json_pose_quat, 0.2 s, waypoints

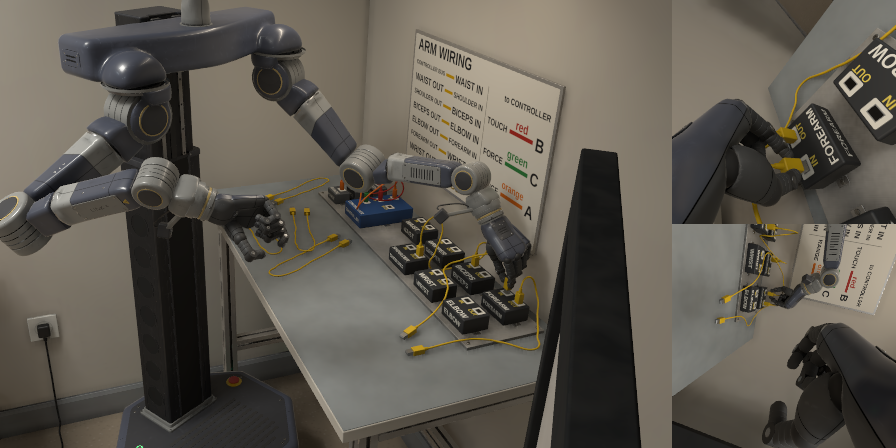R 460 -237 1053, 85 0 -53, 0 100 0, 23, tips 16 20 106, 16 74 107, 7 43 74, -10 40 66, -22 39 60. L 709 242 877, 15 25 -96, -86 50 -1, 4, tips 15 -33 124, 16 -58 126, 7 -45 62, -10 -43 56, -22 -42 51. Base. Camera 1181 -1066 1637, -53 73 -43, 80 59 3
{"right": {"position": [0.460, -0.237, 1.053], "rotation": [0.485, 0.001, 0.874, 0.002], "gripper": 0.023, "thumb": [0.016, 0.020, 0.106], "index": [0.016, 0.074, 0.107], "middle": [0.007, 0.043, 0.074], "ring": [-0.010, 0.040, 0.066], "little": [-0.022, 0.039, 0.060]}, "left": {"position": [0.709, 0.242, 0.877], "rotation": [0.130, -0.494, 0.857, 0.071], "gripper": 0.004, "thumb": [0.015, -0.033, 0.124], "index": [0.016, -0.058, 0.126], "middle": [0.007, -0.045, 0.062], "ring": [-0.010, -0.043, 0.056], "little": [-0.022, -0.042, 0.051]}, "base": [0.000, 0.000, 0.000]}

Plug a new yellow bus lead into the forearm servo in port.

{"right": {"gripper": 0.024, "index": [0.016, 0.074, 0.108]}, "left": {"position": [0.707, 0.241, 0.869], "rotation": [0.130, -0.494, 0.857, 0.072], "gripper": 0.000, "thumb": [0.019, -0.051, 0.118], "index": [0.019, -0.041, 0.119], "middle": [0.007, -0.044, 0.063], "ring": [-0.010, -0.043, 0.055], "little": [-0.021, -0.042, 0.051]}}
